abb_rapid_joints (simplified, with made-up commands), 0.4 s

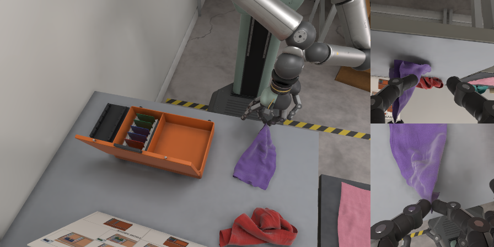R joints 113 -14 -120 66 -68 26 -88, 592 93 148, 15 -6 -99, -21 -98 3, 0, tips 0 -11 144, 23 77 145, 0 7 145, -23 77 145. L joints 17 35 -36 135 -73 -87 34, 492 152 67, 77 2 -63, -4 100 -2, 36, tips 0 28 145, 23 -102 129, 0 -26 147, -23 -103 129. Torso joints 669. Base. Camera 1129 26 896, -51 -23 -83, -29 95 -9
T_ROB_R: MoveAbsJ [113.4,-14.2,-120.2,65.8,-67.6,25.8,-87.6], v10, fine, tool0;
T_ROB_R: g_MoveTo 0.0;
T_ROB_R: Set_thumb [0.0,-10.7,144.5];
T_ROB_R: Set_index [23.0,77.5,145.3];
T_ROB_R: Set_middle [0.0,6.5,144.6];
T_ROB_R: Set_ring [-23.0,76.9,145.2];
T_ROB_L: MoveAbsJ [17.4,35.5,-36.4,135.4,-72.6,-87.0,33.5], v10, fine, tool0;
T_ROB_L: g_MoveTo 36.0;
T_ROB_L: Set_thumb [0.0,27.6,145.0];
T_ROB_L: Set_index [23.0,-102.3,129.2];
T_ROB_L: Set_middle [0.0,-26.1,146.7];
T_ROB_L: Set_ring [-23.0,-102.9,128.8];
Set_torso [669.4];
Set_base [0.0,0.0,0.0];

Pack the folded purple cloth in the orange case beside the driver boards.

T_ROB_R: MoveAbsJ [112.9,-14.7,-120.7,63.7,-67.9,28.0,-89.0], v30, fine, tool0;
T_ROB_R: Set_thumb [0.0,-2.4,141.0];
T_ROB_R: Set_index [23.0,77.4,145.4];
T_ROB_R: Set_middle [0.0,-2.7,140.2];
T_ROB_R: Set_ring [-23.0,77.0,145.2];
T_ROB_L: MoveAbsJ [19.3,22.1,-43.4,127.0,-63.4,-106.1,30.1], v150, fine, tool0;
T_ROB_L: g_MoveTo 36.1;
T_ROB_L: Set_thumb [0.0,27.7,144.9];
T_ROB_L: Set_ring [-23.0,-103.2,128.4];
Set_torso [670.4];
Set_base [-0.2,0.1,0.0];
